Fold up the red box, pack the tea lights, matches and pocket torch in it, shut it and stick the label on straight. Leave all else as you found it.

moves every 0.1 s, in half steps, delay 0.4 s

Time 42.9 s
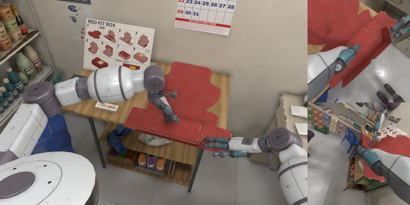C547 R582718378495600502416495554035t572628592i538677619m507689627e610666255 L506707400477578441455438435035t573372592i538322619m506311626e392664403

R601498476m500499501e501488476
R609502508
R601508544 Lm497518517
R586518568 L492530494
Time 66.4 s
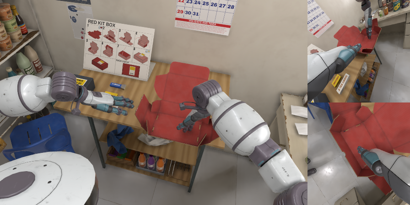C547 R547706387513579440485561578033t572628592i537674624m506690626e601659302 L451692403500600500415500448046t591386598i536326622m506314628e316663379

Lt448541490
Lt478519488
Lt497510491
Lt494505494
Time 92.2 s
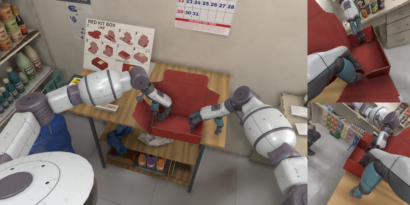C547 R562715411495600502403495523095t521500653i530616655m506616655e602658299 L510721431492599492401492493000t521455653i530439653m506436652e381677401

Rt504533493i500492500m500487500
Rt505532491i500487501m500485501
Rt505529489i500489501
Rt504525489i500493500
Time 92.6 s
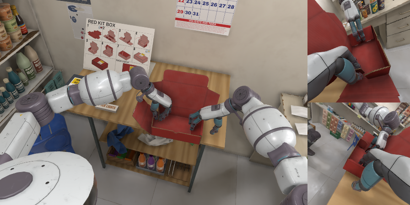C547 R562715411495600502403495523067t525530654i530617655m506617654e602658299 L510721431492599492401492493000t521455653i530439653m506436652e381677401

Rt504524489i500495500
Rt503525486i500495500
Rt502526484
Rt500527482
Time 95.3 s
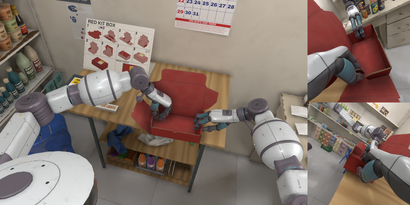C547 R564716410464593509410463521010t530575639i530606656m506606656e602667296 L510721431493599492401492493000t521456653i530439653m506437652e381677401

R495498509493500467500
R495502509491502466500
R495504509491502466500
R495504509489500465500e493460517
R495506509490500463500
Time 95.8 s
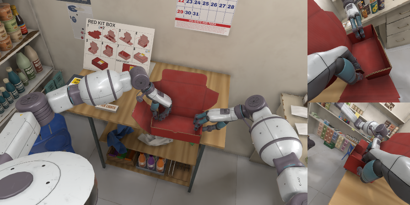C547 R564716410480598505405479521012t529574639i530606656m506606656e602663297 L510721431492599493401491493000t521456653i530439653m506437652e381676401

R496508507490502463500
R496512507488502462500
R498514508488502462500
R501518507492502473500
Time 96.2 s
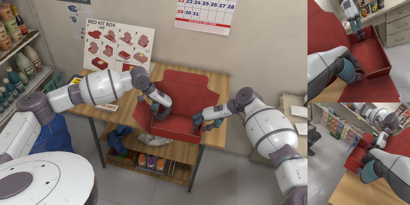C547 R564715411499600501402499522015t529572641i530606656m506607656e601657300 L510721431491599493401491493000t521456653i530439653m506436652e382676401

R504520505495502484500t504528477i500484500m500488500
hold
R506522506494502490500
Rt504528476
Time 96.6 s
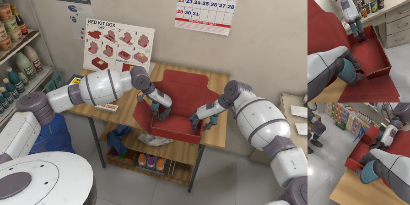C547 R563713411517598498404518522018t529569643i530607655m506607655e600652303 L510721431491599493401491493000t521456653i530439653m506436652e382676401

R506522506495502493500
R509522505498502504500
R512520504501502516500e505510491
R514518503501502523500
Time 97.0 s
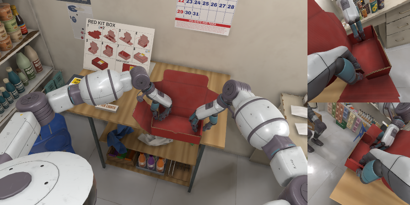C547 R563713411517598497404518521018t529569643i530607655m506607655e600652303 L510721431491599493401491493000t521456653i530439653m506436652e382676401

R512516504503502524500
R512512504502502526500
R510508503504502527500
R509506505503502529500
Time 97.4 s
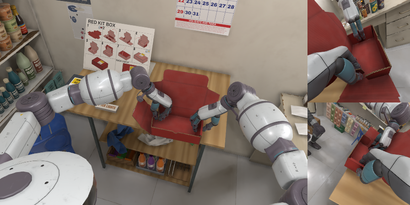C547 R564714411504600500402504521016t529571641i530607656m505607656e601655300 L510721431491599492401491493000t521456653i530439653m506436652e382676401

R509506505505502530500t503521481
R509506505505502530500t503518482e502522492
R507506504503502529500
R506502506501500519500t503515485
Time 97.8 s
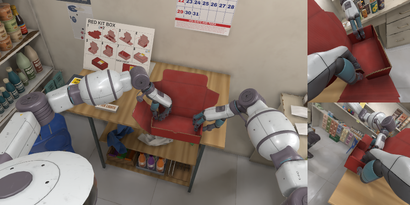C547 R564715410479598505405479521009t529577637i531606656m506606656e602662297 L510721431492599492401492493000t521456653i530439653m506436652e381676401

Rt503515485 L495542504
hold
hold
R505498503t500506498i499493499m500492498
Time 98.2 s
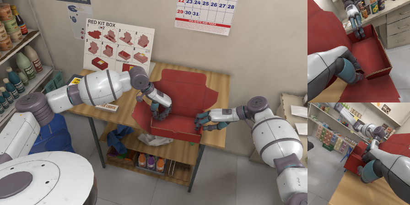C547 R564716411465593507409464521007t529578635i531605656m505604656e602667297 L510721431493599492401492493000t521456653i530439653m506437652e381677401

Rt502515490i499482499m500484498
hold
Rt503515489m501485499
Rt503516488i500485499m501487498
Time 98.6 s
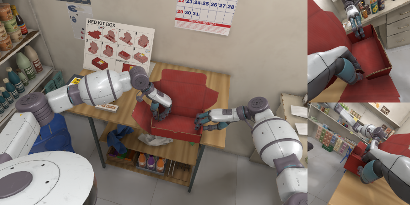C547 R564716411465593507409464521007t529577635i530604655m505604656e602666297 L510721431493599492401492493000t521456653i530439653m506437652e381677401

Ri500486499
Rt503517487
hold
hold
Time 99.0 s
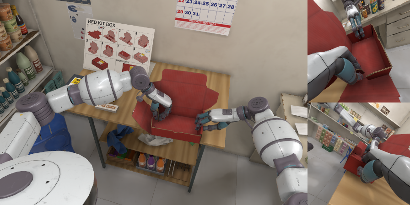C547 R564716411465593507409464520005t529577637i530602655m505601657e602666297 L510721431492599492401492493000t521456653i530439653m506437652e381676401

R505498503498502490500
R505498503494502477500
R503496504493500471500
R502498505492500468500 L495540504
R502500505493500467500e498462508
R500502504493502467500t503516488i499486499
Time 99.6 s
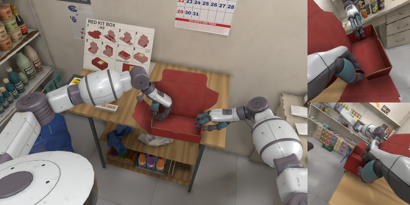C547 R565716411470595507407470521004t529577637i530602655m505602657e602664297 L510721431492599492401491493000t521456653i530439653m506437652e382676401

R500502504491502466500t503515489i499486499
R500502504492502464500
R500506504492500464500i500485498
R500510504493500467500e491466518
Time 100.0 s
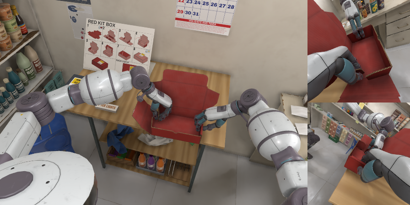C547 R565715410495600501403494522003t529577638i530600655m505600657e602658299 L510721431491599492401491493000t521456653i530439653m506436652e382676401

R503512504494502477500e493476512 L495542504
hold
R507518504497502494500
hold
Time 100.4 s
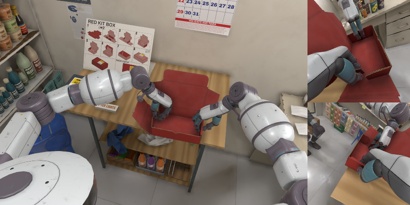C547 R565713410515599498404515522006t529575639i530602655m505602657e600652302 L510721431491599492401491493000t521456653i530439653m506436652e382676401

hold
hold
R507522504
R507524504495500493500
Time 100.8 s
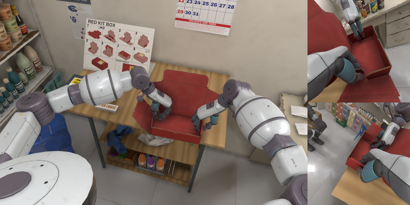C547 R565713410520598497405520522007t529575640i530602655m506603657e600650303 L510721431491599492401491493000t521456653i530439653m506436652e382676401

R507524504
hold
hold
R508526502
R507528504
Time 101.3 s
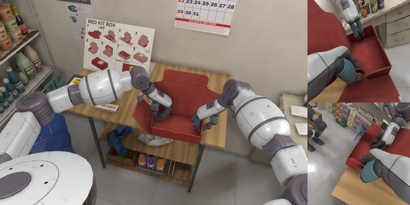C547 R565713411520598496405521521007t529575640i530602655m505602656e600651304 L510721431491599492401491493000t521456653i530439653m506436652e382676401

R507530504
R508532502
hold
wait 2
R507534504
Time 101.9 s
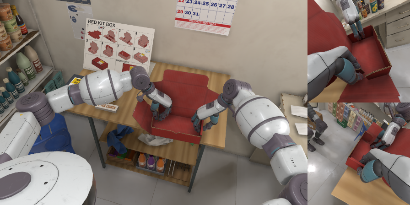C547 R565713411520598496404520521007t529575640i530602655m505602656e600651303 L510721431492599492401491493000t521456653i530439653m506436652e382676401

hold
R508536502
R508538502
L495544504
hold
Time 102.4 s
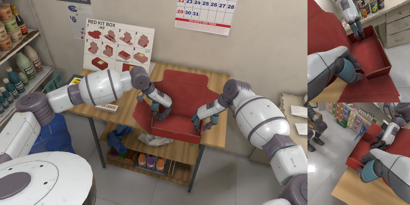C547 R565713411519598496404520521007t529575640i530602655m506602656e600651303 L510721431492599492401491493000t521456653i530439653m506436652e382676401

hold
hold
R507538504494502490500
R507536504
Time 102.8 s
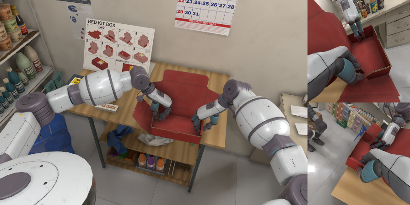C547 R565714411519598497404519521007t529575640i530601655m506602656e600651303 L510721431492599492401491493000t521456653i530439653m506436652e382676401

hold
R508536502
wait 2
L497534505496500503500t501492498i500503499m500501500
L499524506t500501500i500501500m500501500
L499522506i500499500m500499500
Lt500501500
Lt500501500i500498500m500498500
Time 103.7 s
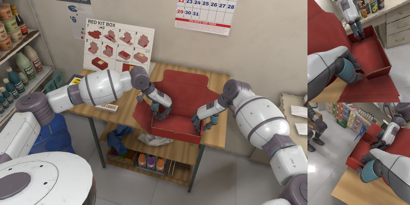C547 R565714411519598496404520522007t529575640i530601655m506602656e600651303 L510721431491599493401491493000t521456653i530439653m506436652e382676401

Lt500502500i500498500m500498500
Lt500507501i500493501m500493501
Lt501511501i500484502m500487502
Lt501512501i500481502m500484503
Lt501514502i501479503m499484504
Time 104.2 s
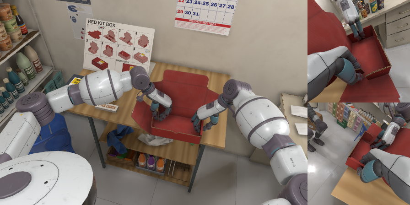C547 R565714411519598496404520521007t529575640i530601655m506602656e600651303 L510721431491599493401491493000t521456653i529438653m506435652e382676401

L502500508t501514502i501481503m499486504
L504458509t500518502i501480502m499483504
L507416508t500519500i500484500m499483502e513452509
L507390504t500509500i500497500m500486500e509436509
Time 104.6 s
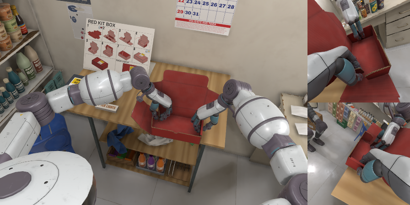C547 R565714411519598496404520521007t529574640i530601655m506602656e600651303 L510721431491599493401491493013t522459652i529426652m506425652e382676401

L504392488500496500500t500499500i500504501m500494500
L500402470502492496500t500494500i500506500m500501499
R506530501 L497430458506486489500t500494500i500504500m500508499
R506532501 L499468454508478484500m500508500
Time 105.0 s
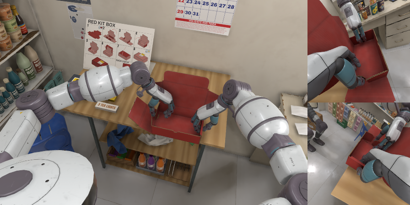C547 R565715411519598496404520521006t530575640i530601655m506601656e600652304 L510706431491599492401490493054t522479653i530405654m505405655e383668403

L500500453510472481500m500506500
L502512454511470479500
L502512454512470477500
L503512452512472477500
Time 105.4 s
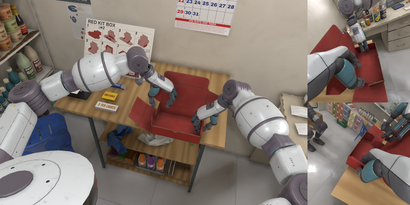C547 R565715411519598496404520521006t530575640i530601655m506601656e600652304 L510690423498600496402498483043t522473653i530412655m506409655e376662403

L503512452514472478500e466524491
L503512452514470478500e477528492
L503512452512470477500
L505514453511472479500
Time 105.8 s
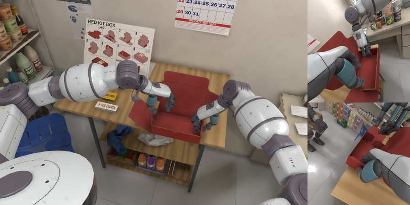C547 R565715411519598496404520521006t530575640i530601655m506601656e600652304 L510691414513599505407513465041t522473653i530412655m505412655e366666401

L512518452513472480500
L526528446516472479500
L545542445517476477500
L566558444517484482500e584582490
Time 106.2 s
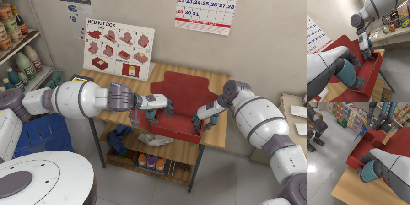C547 R565715411519598496404520521006t530575640i530601655m506601656e600652304 L511693402528594520422534447041t522473653i530412655m505412655e363674399

L580568447517490484500e593578486
L585570450516494486500e597578479
L585570455515494488500e591576473
L580568463513494489500e584566470
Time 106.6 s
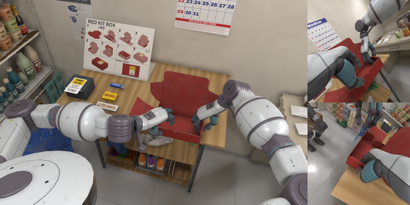C547 R565715411519598496404520521006t530575640i530601655m506601656e600652304 L517698392538587533438550440041t522473653i530412655m505412655e375690397

L573562473509496491500e571552472
L565556489e555538477
L549542501e537522486
L526522507
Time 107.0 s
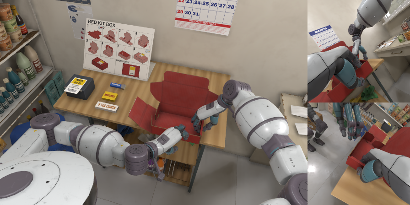C547 R565715411519598496404520521006t530575640i530601655m506601656e600652304 L536712380545577545447564444041t522473653i530412655m505412655e394705392

L507510504
hold
hold
hold
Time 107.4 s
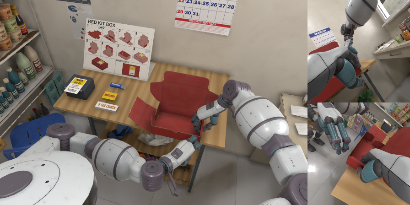C547 R565715411519598496404520521006t530575640i530601655m506601656e600652304 L546720379545575547449566445041t522473653i530412655m505412655e403711389

hold
L504504505
L504506505
hold
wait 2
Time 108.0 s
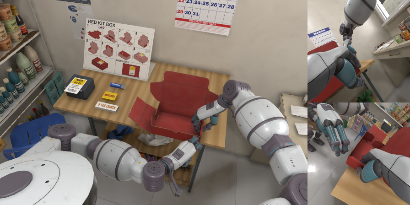C547 R565715411519598496404520521006t530575640i530601655m506601656e600652304 L546720379546575547449566445041t522473653i530412655m505412655e403711389

L501492519503504499500
L501484532504506500500
L502488535
L506496528500502500500e491484509
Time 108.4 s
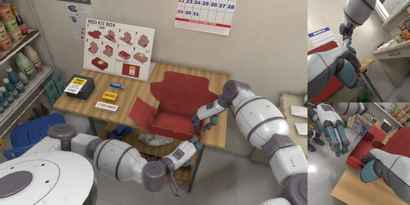C547 R565715411519598496404520521006t530575640i530601655m506601656e600652304 L546720379546575547449566445041t522473653i530412655m505412655e403711389

R507532499 L507500529e494486508
L508502527m500496501
L503496506496498500500m500493502
L503486486490494497500m499491502
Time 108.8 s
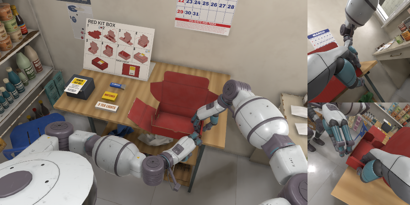C547 R565715411519598496404520521006t530575640i530602655m506601656e600652304 L546717384548574547447567448038t522473653i530412655m506416653e400708391

R505532498 L509466482480488494500m499491502e535504494
L518450491473486490500m500499500e544500494
L526446516475486491500m500502500e542492497
L527458535479488493500e535490498
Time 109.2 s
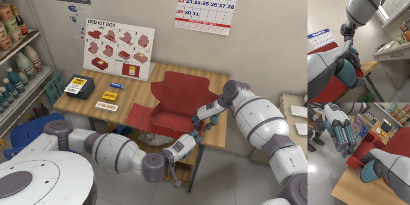C547 R565715411519598496404520522006t530575640i530601655m505601656e600652304 L547715383548575545450566444041t522473653i530412655m506410655e401708391

L524484549488492496500e517492502
L517508550e499498502
L509524534e492506498
L503524515e493510496
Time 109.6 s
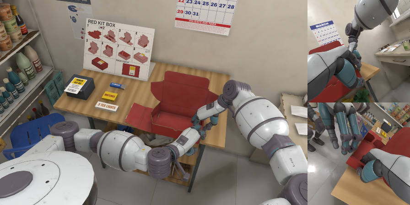C547 R565715411519598496404520522006t530575640i530601655m505601656e600652304 L551704386548580537459558429041t522473653i530412655m506411655e409707390

L504520502e497508496
hold
hold
hold
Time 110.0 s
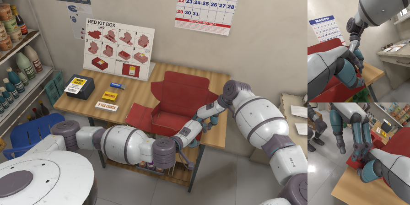C547 R565715411519598496404520522006t529575640i530601655m505601656e600652303 L553707391548579537460558429041t522473653i530412655m506411655e408707390

R505532498 L503510504m500501499
L503516504
L503522504m500502500
L503526504m500503500
L504530505
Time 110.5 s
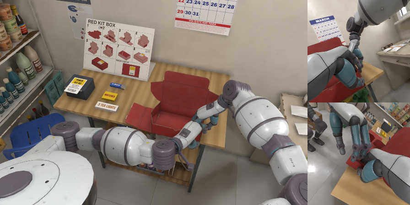C547 R565715411519598496404520522006t529575640i530601655m505601656e600652303 L553708391548579538460558429041t522473653i530412655m506410654e408707390

R504534500 L506532506m500505500
L506534506m500506501
L506536506m500508501
R504534500 L505540507
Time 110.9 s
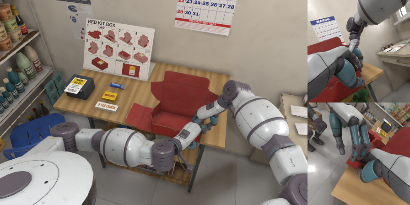C547 R565715411520598496405520522006t529575640i530602655m505601656e600652304 L552709391549578539461559430042t522473653i530412655m506408654e408709389

L507540508m500510500
R506536501 L509540509491500504500m500512500
Lm500513500
Lm500514500
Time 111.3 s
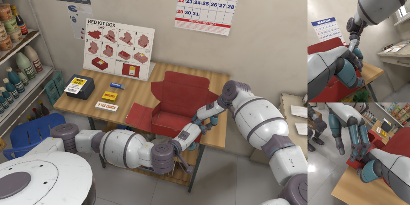C547 R565715411520598496405520522006t529574640i530601655m505601656e600652304 L552709391550577540461561431043t522473653i530412655m506406654e407710389

Lm500516499
Lm499517499
L508544511m499517498
L508550511m500518498
R504536500 L508554511m500519497
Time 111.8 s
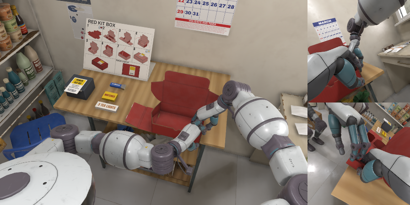C547 R565715411520598496405520522006t529574640i530601655m505600656e600652304 L552709391550576541462562431043t522473653i530412655m506406655e407710388

L510556512m500520497
L510558512m500522496
R506538501 L510560512m500523496
Lm500525496
L510560515m500526495
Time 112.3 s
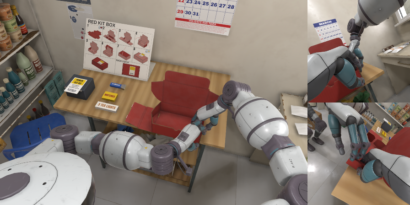C547 R565715411520598496405520522006t529574640i530601655m505600656e600652304 L552709390551576542462563432044t522473653i530412655m506405656e407711388

L510560515m500528494
L510562515m500529494
R505540503 Lm500530493
Lm500531493
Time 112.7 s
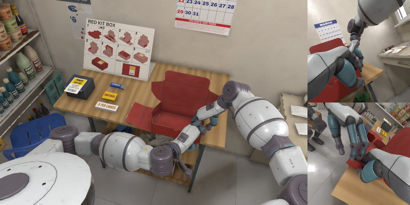C547 R565715411520598496405520522006t529574640i530601655m505600656e600652304 L552710390551575542463564433044t522473653i530412655m506405656e407712388

Lm500532492
Lm500533492
R506538501 Lm500534491
Lm500535491
L510564512
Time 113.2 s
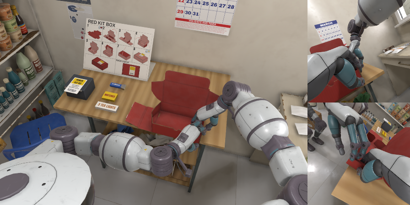C547 R565716411520598496405520522006t529574640i530601655m505600656e600652304 L552709390552574543463564433044t522473653i530412655m505406655e407712388

R505540503
L509564514m501535490
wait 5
Lm501535489
hold
hold
hold
L503538504486500509500
L496512495492500507500m503535490e498496504
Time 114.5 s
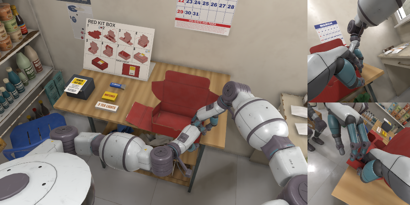C547 R565716411520598496405520522006t529574640i530601655m505600656e600653304 L552709390552574543462565434043t522473653i530412655m504406655e407712388

L479478493493500505500m503534489e489482512
L455442494494500503500m502513495e474468520
L424430498494504506500m501507496e445456527
L407444517496506512500m500487505e419450529
R504530500 L401464533495510518500m499481507e397446527
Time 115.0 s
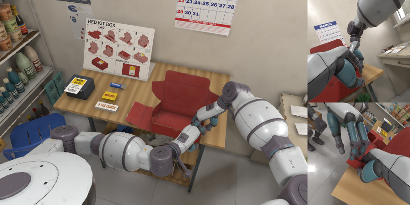C547 R565717411519598496404520521006t531574640i531601655m506599656e600653303 L550708390550575543461564434033t522473653i530412655m506426652e406710389

R504532500 L398476539493512521500m499481506e387444522
R504534500 L395480540495512522500e382442514
L395482540496512520500e381440507
L396490542495512518500m500498500e375444497
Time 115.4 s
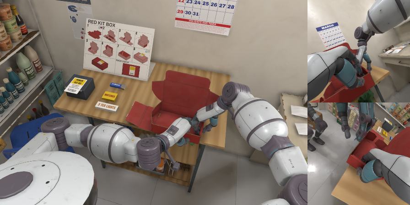C547 R565717411520598496404520521006t530574640i530601655m506599656e600653303 L532696392546580539454559434034t522473653i530412655m506424652e390700395

L398498548495512518500e373452487
L399510550497514514500e369462474
L401524554497516510500e365472460
L405540556497516505500e369484449
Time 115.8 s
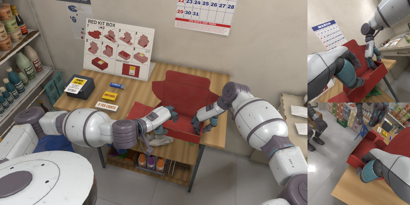C547 R565717411519598496404520521006t530574640i530601655m506599656e600653303 L510692399538586534440550438040t522473653i530412655m506412655e365689396

L408548558498516504500e377488442
L411556557497516501500e388488438
L413554558498518499500e395480438
L413556558498518499500
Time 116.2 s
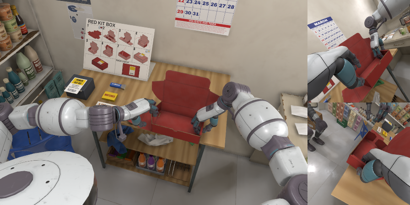C547 R565717411519598496404520521006t530574640i530601655m506599656e600653303 L489696409534589529430545444041t522473653i530412655m506412655e338683389

L413556558499516502500
L415558557499516502500
L424560555497516501500
L452568545498512499500e475482480
